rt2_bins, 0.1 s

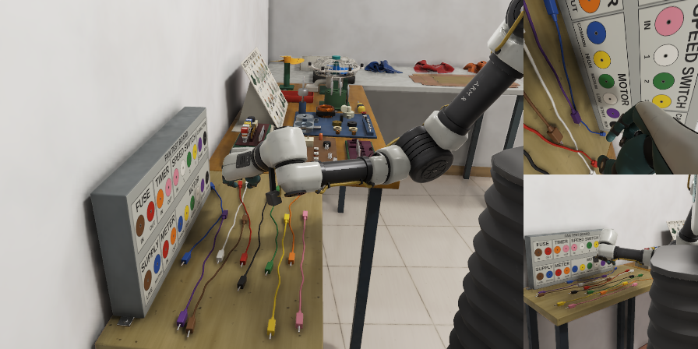R 424 -553 85, -32 -62 -72, 88 -48 2, 11, tips 15 28 124, 16 65 125, 6 44 75, -10 40 66, -21 39 60. Base. Camera 752 303 532, -37 -83 -42, -91 41 0

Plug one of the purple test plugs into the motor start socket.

0 128 132 128 125 131 126 224 128 128 128 128 128 128 128 128 128 128 128 128 128 128 128 128 128 128
